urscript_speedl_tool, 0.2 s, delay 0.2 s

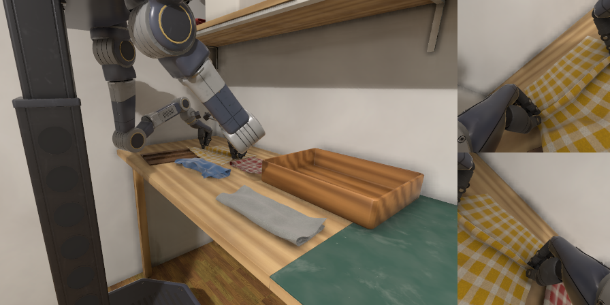R 33 294 1022, 1 100 1, 68 -1 74, 0, tips 14 35 126, 21 50 125, 4 50 126, -13 47 122, -27 49 109. L -115 294 1183, 1 100 1, -79 1 -61, 0, tips 15 -37 125, 21 -49 125, 4 -50 125, -12 -47 122, -28 -49 109. Base. Camera 1070, 0 27 96, 100 -1 0

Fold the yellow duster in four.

speedl(in_tool([0.001, 0.001, -0.022, 0.00, 0.00, 0.00]), a=5) # right
rq_move(255) # right
set_thumb([0.000, 0.000, 0.000]) # right
set_index([0.000, 0.000, 0.000]) # right
set_middle([0.000, 0.000, 0.000]) # right
set_ring([0.000, 0.000, 0.000]) # right
set_little([0.000, 0.000, 0.000]) # right
speedl(in_tool([0.002, -0.001, -0.021, 0.00, 0.00, 0.00]), a=5) # left
rq_move(255) # left
set_thumb([0.000, 0.000, 0.000]) # left
set_index([0.000, 0.000, 0.000]) # left
set_middle([0.000, 0.000, 0.000]) # left
set_ring([0.000, 0.000, 0.000]) # left
set_little([0.000, 0.000, 0.000]) # left
set_base([0.000, 0.000, 0.00])
